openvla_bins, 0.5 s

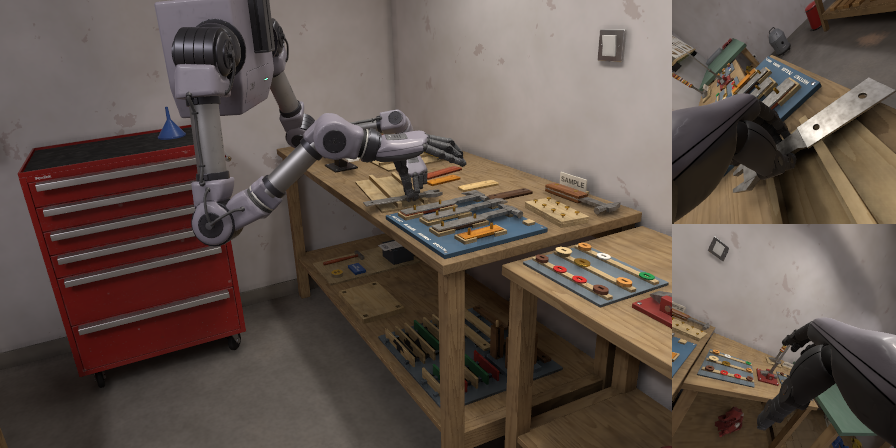R 196 -99 1113, 62 69 38, 78 -58 -22, 96, tips 15 -12 123, 26 105 124, 5 106 125, -16 106 122, -40 102 103. L 233 -89 1753, 8 93 36, -21 -34 92, 18, tips 15 -31 124, 22 -65 125, 5 -64 124, -11 -40 63, -27 -38 57. Base. Camera 606, -8 -93 -36

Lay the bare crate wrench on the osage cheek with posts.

128 128 128 128 128 128 255 128 128 128 128 128 128 128 128 128 128 128 128 128 128 128 124 85 112 128 128 128 9 128 128 128 128 130 128 128 130 128 128 128 124 128 127 126 128 128 128
